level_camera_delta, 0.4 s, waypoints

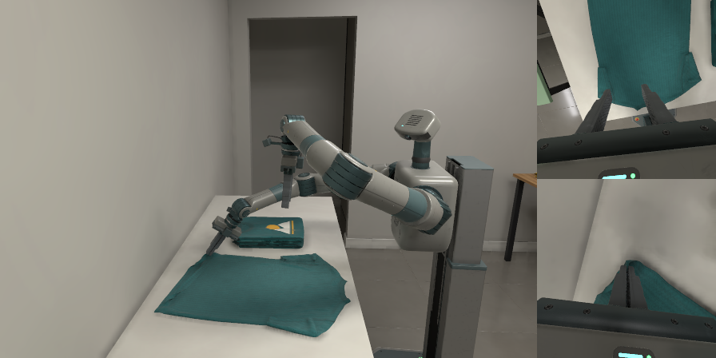R -277 787 1613, -59 81 0, 80 58 18, 3. L 56 426 1254, -8 100 1, 14 0 99, 60. Base. Camera 819, 0 27 96, 100 1 0

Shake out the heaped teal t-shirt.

R500499500500500500520 L500500500500500500500 B500500500
